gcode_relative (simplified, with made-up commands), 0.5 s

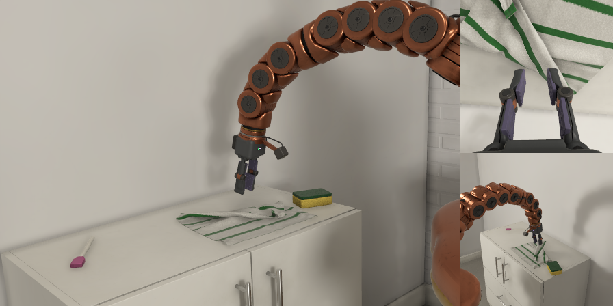R 389 608 88, 11 19 -98, -85 53 1, 30. Camera -959 518 449, 98 9 -20, 8 -100 -5

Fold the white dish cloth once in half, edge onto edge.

G91 G1 X10.6 Y58.8 Z1.7 A-2.2 B1.5 C-1.7 S30.2
